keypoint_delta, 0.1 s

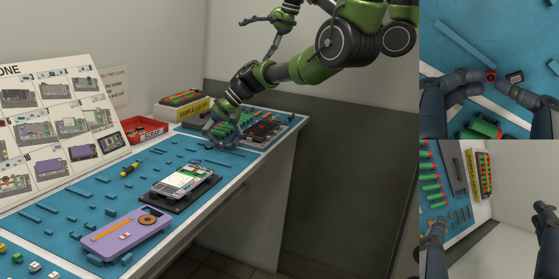R 164 123 1323, -67 64 37, -56 -76 31, 126, tips 0 -75 146, 12 74 147, -12 74 147. L 60 420 1064, -6 100 -1, -99 -6 -10, 12, tips 0 15 130, 12 -14 131, -12 -13 130. Base. Camera 425, 2 35 94, 100 -6 0

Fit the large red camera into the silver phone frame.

R500500500t500499500i500500500m500500500 L500500500510500501490499499t500494499i500505500m500505500 B500500500
